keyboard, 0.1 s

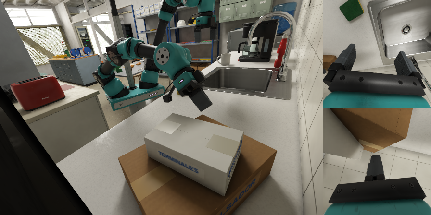R 100 206 379, 44 69 -57, 48 36 80, 0. L 231 65 860, 0 100 0, 88 0 47, 94. Camera 346, -6 46 88, 99 13 0

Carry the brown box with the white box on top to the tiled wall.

-
